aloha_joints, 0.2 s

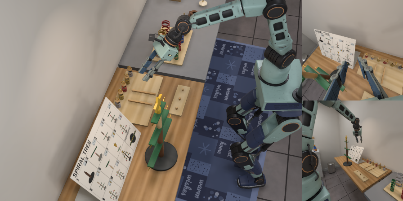R joints -36 15 -33 96 -146 -35 -37, 650 140 1184, 60 26 -76, 38 -92 -1, 37. Torso joints 362. Base. Camera 540 1231 2435, 5 -60 -80, -100 -2 -5
[-0.629, 0.264, -0.576, 1.681, -2.550, -0.612, -0.654, 0.27, 0.362, 0.000, 0.000, 0.000]

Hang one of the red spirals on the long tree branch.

[-0.695, 0.304, -0.636, 1.813, -2.549, -0.338, -0.501, 0.27, 0.362, 0.000, 0.000, 0.000]
